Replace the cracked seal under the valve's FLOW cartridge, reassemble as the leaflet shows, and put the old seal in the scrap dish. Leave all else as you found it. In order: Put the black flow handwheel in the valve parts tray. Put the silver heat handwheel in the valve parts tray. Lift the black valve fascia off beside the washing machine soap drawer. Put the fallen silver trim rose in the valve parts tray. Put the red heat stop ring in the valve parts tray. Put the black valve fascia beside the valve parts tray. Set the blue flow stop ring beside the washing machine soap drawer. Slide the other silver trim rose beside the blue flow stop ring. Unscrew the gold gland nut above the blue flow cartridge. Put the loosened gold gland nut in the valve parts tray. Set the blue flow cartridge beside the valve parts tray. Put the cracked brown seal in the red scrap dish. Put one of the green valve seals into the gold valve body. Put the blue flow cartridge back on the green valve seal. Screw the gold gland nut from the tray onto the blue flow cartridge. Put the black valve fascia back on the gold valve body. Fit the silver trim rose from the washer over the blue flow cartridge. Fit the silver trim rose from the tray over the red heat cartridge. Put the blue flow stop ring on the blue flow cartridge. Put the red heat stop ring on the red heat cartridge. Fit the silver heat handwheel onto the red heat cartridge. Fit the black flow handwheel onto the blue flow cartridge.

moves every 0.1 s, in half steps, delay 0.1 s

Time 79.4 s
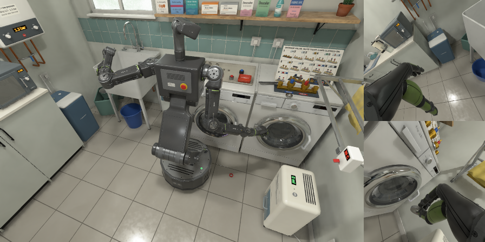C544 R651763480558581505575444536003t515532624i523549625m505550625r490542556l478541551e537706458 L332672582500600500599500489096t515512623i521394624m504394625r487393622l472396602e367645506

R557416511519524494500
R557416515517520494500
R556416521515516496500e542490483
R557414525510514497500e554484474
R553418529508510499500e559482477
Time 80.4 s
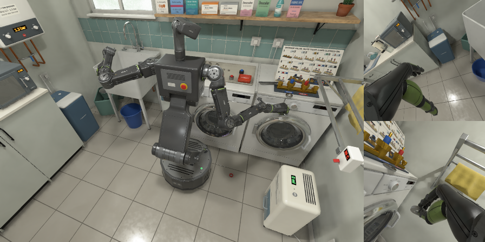C544 R680714496564576507576435502003t515532624i523549625m505550625r490542556l478541551e567698450 L332672582500600500599500489096t515512623i521394624m504394625r487393622l472396602e367645505

R527418560500494504500
R522420567498490504500
R513426574496488503500
R506430581496486503500e569458511
R497440584496484503500e565458514
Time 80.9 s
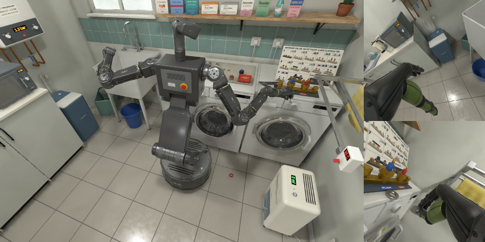C544 R685695512561578511578438508003t515532624i523549625m505550625r490542556l478541551e583690452 L332672582500600500599500489096t515512623i521394624m504394625r487393622l472396602e367645505

R491450590496482503500e558462519
R484460593496480503500e553464525
R478470598497478506500e549466528
R471478599497478506500e544470532
R466484596498478504500e540472533
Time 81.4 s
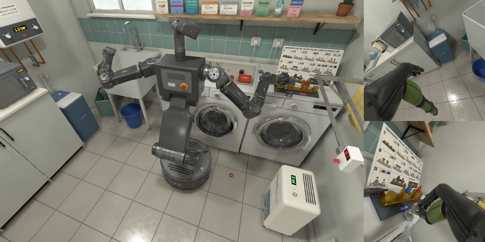C544 R681683537555581517578442524003t515532624i523549625m505550625r490542556l478541551e600680458 L332672582500600500599500489096t515512623i521394624m504394625r487393622l472396602e367645505

R462490594500478502500e536474533
R458494595500478502500e534476536
R456498595500478502500e529480540
R454498591500478502500e525484543
R450500591502478500500e519494545
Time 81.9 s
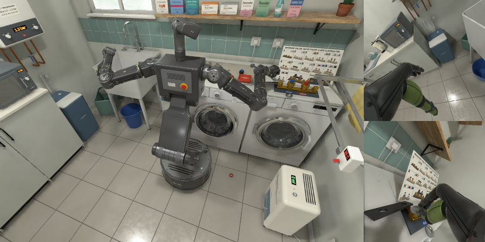C544 R670681563549583526573444541003t515532624i523549625m505550625r490542556l478541551e610673468 L332672582500600500599500489096t515512623i521394624m504394625r487393622l472396602e367645505

R444500590502478500500
R441500587502478500500
R437502587502478500500
R433502584502478500500t500518494
R433502580502478498500
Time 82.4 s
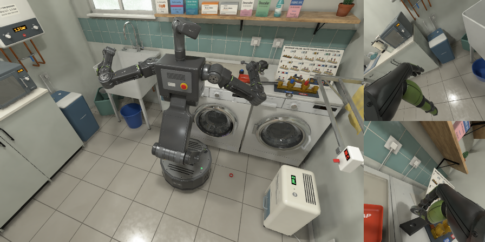C544 R654682587543583535564445554003t515532624i523549625m505550625r490542556l478541551e612675483 L332672582500600500599500489096t515512623i521394624m504394625r487393622l472396602e367645505

R430504578502478498500
R424506575504480499500
R419508570504480497500e481526552
R419510564504480497500
R420510558504480497500
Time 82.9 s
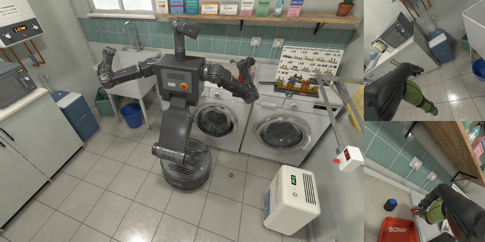C544 R634684608537582544551442564003t514532624i523549625m505550625r490542556l478541551e608683499 L332672582500600500599500489096t515512623i521394624m504394625r487393622l472396602e367645505

R421512555504482497500
R419516550504482497500
R416518546504482497500
R412518541506482497500e468524528
R406518539508482497500e465524526
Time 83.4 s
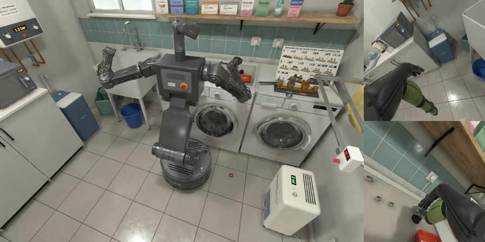C544 R611688623531579553537439570003t514532624i523549625m505550625r490542556l478541551e600690510 L332672582500600500599500489096t515512623i521394624m504394625r487393622l472396602e367645505

R405518532508482497500e459528523
R406518526508484499500e457528521
R408516523508484499500
R411514519508484499500
R424512513508486499500
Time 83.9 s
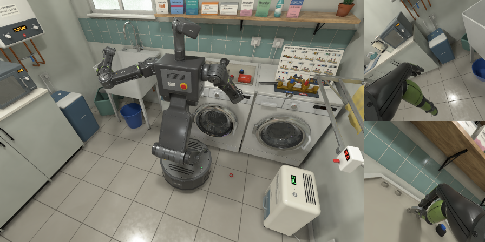C544 R584693633524574563524433570003t514532624i523549625m505550625r490542556l478541551e589698516 L332672582500600500599500489096t515512623i521394624m504394625r487393622l472396602e367645505

R447506507506490501500
R469502504504494500500
R488500502
hold
hold
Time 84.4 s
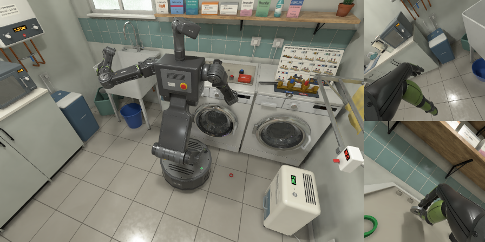C544 R570695635519571568518429568003t514532624i523549625m505550625r490542556l478541551e582701518 L332672582500600500599500489096t515512623i521394624m504394625r487393622l472396602e367645505

hold
hold
R504498499
R506498499
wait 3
R502502500
R502506500
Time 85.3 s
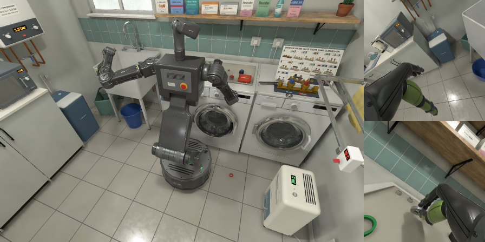C544 R571695635519571568518429568003t514532624i523549625m505550625r490542556l478541551e582701518 L332672582500600500599500489096t515512623i521394624m504394625r487393622l472396602e367645505

R502510498t502518494m500492496
R502510498
R502510500
R500510500
R500512500
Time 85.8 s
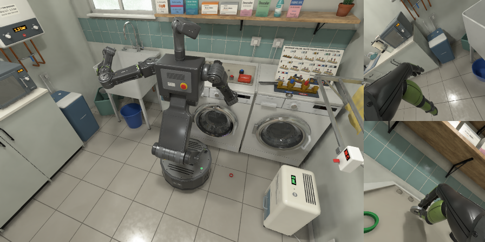C544 R571698635519571568518429568003t514532624i523549625m506550626r490542556l478541551e581702517 L332672582500600500599500489096t515512623i521394624m504394625r487393622l472396602e367645505

R502512500
R502510500e502500498
R502510500
R502510500
R502510500
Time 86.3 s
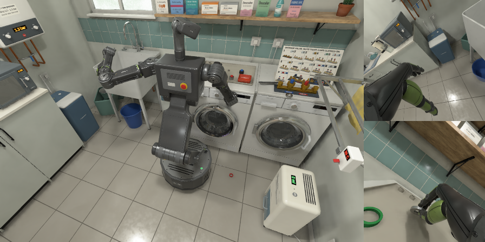C544 R571701635519571568518429568003t514532624i523549625m506550626r490542556l478541551e581703516 L332672582500600500599500489096t515512623i521394624m504394625r487393622l472396602e367645505

R502508500
R502508500
R502508500
R502508498
R502508498
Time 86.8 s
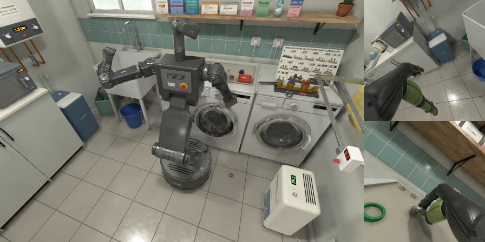C544 R571704635519571568518429568003t514532624i523549625m506550626r490542556l478541551e580703515 L332672582500600500599500489096t515512623i521394624m504394625r487393622l472396602e367645505

R502506500
hold
hold
R502504500t502516495i498492497m500493497
Rt501507498i499497499m500497499
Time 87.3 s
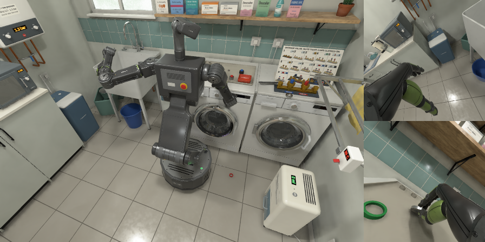C544 R571704635519571568518429568003t514532624i523549625m506550625r490542556l478541551e579704515 L332672582500600500599500489096t515512623i521394624m504394625r487393622l472396602e367645505

R502506500t500499500i500501500m500501500
R502508500t500498500i500503500m499503500
R501508494t500497500i500505501m500505500
R500504486t501495499i500513499m500513499r500499502l500499502
R498502482i502519499m500510500r500498506l501498505
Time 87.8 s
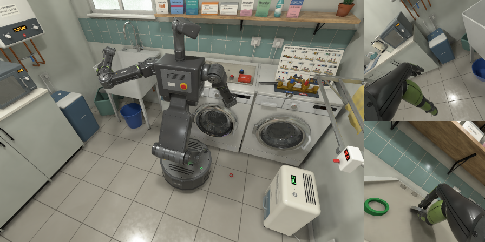C544 R571706634519571568518429568008t514527625i522549625m506553626r490542556l478541551e579705514 L332672582500600500599500489096t515512623i521394624m504394625r487393622l472396602e367645505

R497500479t500498500i501513499
R495498479t500502500i501505500l500499502
R497496479498500502500t500506500i500499501r500500502l500500502
R498482484490500503500r500500502
R500464488481500504500r500500502
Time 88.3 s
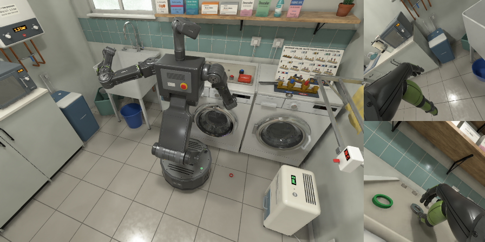C544 R569706629518571568518430569022t515526624i524564625m506563626r490540562l478539556e579706509 L332672582500600500599500489096t515512623i521394624m504394625r487393622l472396602e367645505

R501452492475500507500r500500502l501500502e541464541
R501448494473500509500r500500502e538460551
R499456496477500505500
R500468496481498504500l500500501
R500482498
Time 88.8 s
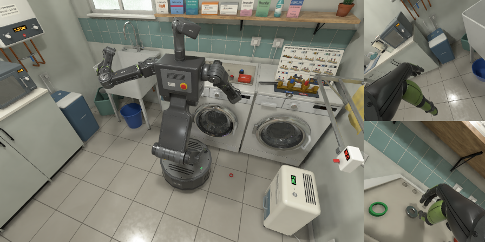C544 R568695626515584552522446581019t515530624i524563625m506563626r490540565l479539559e588697519 L332672582500600500599500489096t515512623i521394624m504394625r487393622l472396602e367645505

hold
hold
hold
R524498499500504500500
R549494498502508500500
R573490495504512502500
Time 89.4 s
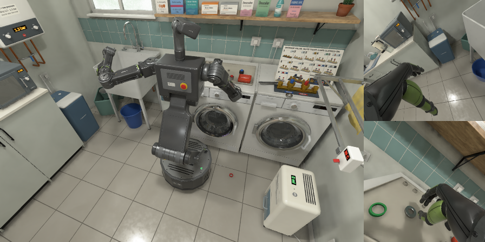C544 R570693625514587548523450583019t515530624i524563625m506563626r490540566l479539560e589695521 L332672582500600500599500489096t515512623i521394624m504394625r487393622l472396602e367645505

R592488489506516501500
R603488483504518499500e534484468
R606486477504520499500e537480464
R602488473504520500500
R599490468504518499500
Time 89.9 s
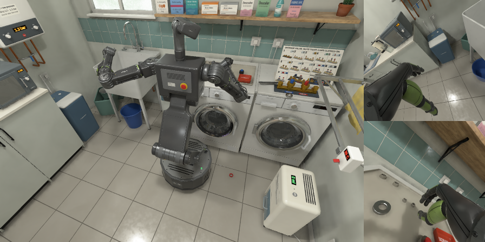C544 R595689622521585549535447577019t515530624i524563625m506563626r490540566l479539560e597692513 L332672582500600500599500489096t515512623i521394624m504394625r487393622l472396602e367645505

R595490464502518498500
R594490459502518498500
R592490455502520498500
R593490449500520498500e524478453
R590492443500520498500e524474451
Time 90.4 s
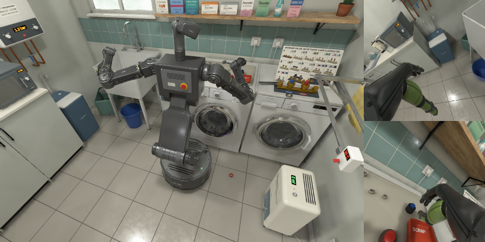C544 R621686611531583547547444568019t515530624i524563625m506563626r490540566l479539560e604687501 L332672582500600500599500489096t515512623i521394624m504394625r487393622l472396602e367645505

R586492440500520498500e520476450
R583490434498520498500e517476448
R579490431498522498500e515474447
R573492429498522498500
R570494426498520500500
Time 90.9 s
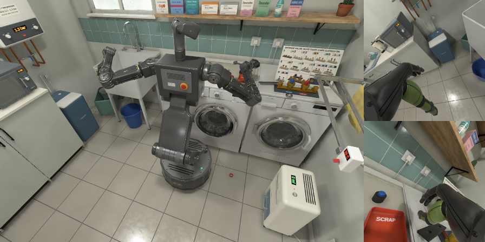C544 R644683593541582540558443558019t515530624i524563625m506563626r490540566l479539560e610680487 L332672582500600500599500489096t515512623i521394624m504394625r487393622l472396602e367645505

R566494422498522500500
R565496415498522500500
R562498411498522500500
R558502407498524500500
R550504408498524502500
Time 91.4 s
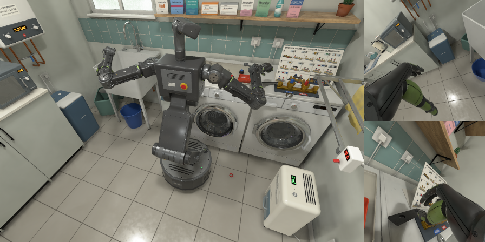C544 R662681570548582531568443546019t515530624i524563625m506563626r490540566l479539560e609675471 L332672582500600500599500489096t515512623i521394624m504394625r487393622l472396602e367645505

R546508405500524502500
R540514406500524500500
R534520406500524500500
R528526405502526498500e452530464
R522532406502526498500
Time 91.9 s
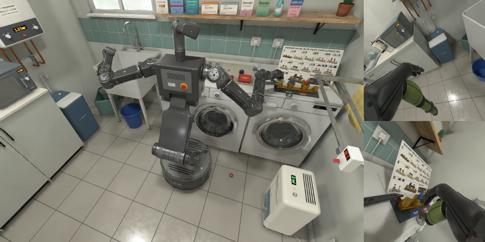C544 R674683544553582521577443530019t515530624i524563625m506563626r490540566l479539560e600680459 L332672582500600500599500489096t515512623i521394624m504394625r487393622l472396602e367645505

R513538411500524498500
R507546412500522496500
R501552415501522494500e432536477
R492558416500522496500e430534479
R486562422500520496500e427534485
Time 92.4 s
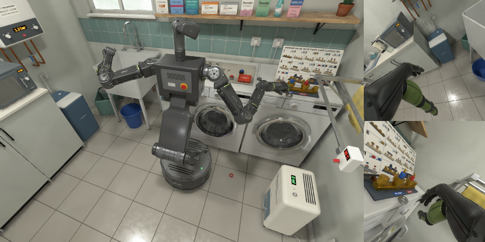C544 R678694518559580510579440511019t515530624i524563625m506563626r490540566l479539560e584689451 L332672582500600500599500489096t515512623i521394624m504394625r487393622l472396602e367645505

R479570423499520496500
R474574430498516498500
R470576438498514500500
R467578445498512502500e427522503
R465580455498508502500e435518506
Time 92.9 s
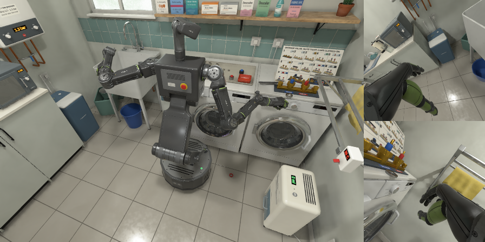C544 R672713497562579500578438498019t515530624i524563625m506563626r490540566l479539560e563698449 L332672582500600500599500489096t515512623i521394624m504394625r487393622l472396602e367645505

R462584463499506506500e436518510
R458590468499506508500e440518515
R457592476501504510500
R458592483502502512500
R457594487502502514500
